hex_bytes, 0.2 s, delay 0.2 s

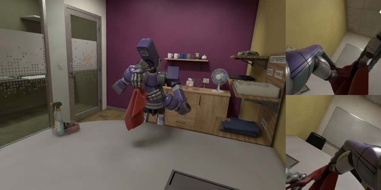R -21 191 1064, -2 87 -49, -29 -47 -83, 0, tips 14 40 125, 21 51 126, 4 51 127, -13 47 121. L 49 251 1076, -73 11 -67, -55 48 68, 0, tips 15 -38 125, 21 -51 126, 4 -50 126, -12 -47 122. Base. Camera 617, 1 22 97, 100 -4 0

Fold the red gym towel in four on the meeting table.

8008147F083383F7B6FFF80080080080080080080080080080080080083C79D7E66B6781884FFF800800800800800800800800800800800800800800800
